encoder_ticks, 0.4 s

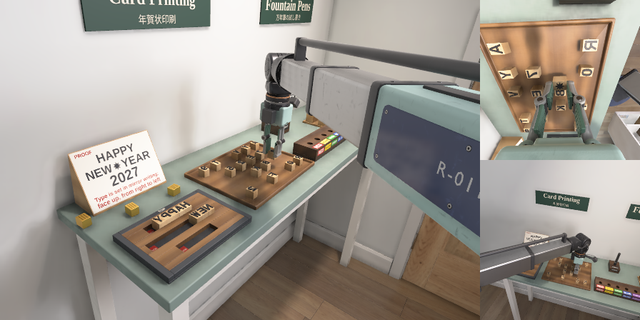R joints 87 86 175 175 0 -86 46, 91 -808 57, 0 0 -100, -73 69 0, 23. Torso joints 665. Base. Camera 294 6 434, -12 -89 -44, -99 11 5
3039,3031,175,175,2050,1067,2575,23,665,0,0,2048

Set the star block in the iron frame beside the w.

2973,3039,137,137,2049,1059,2647,0,665,0,0,2048
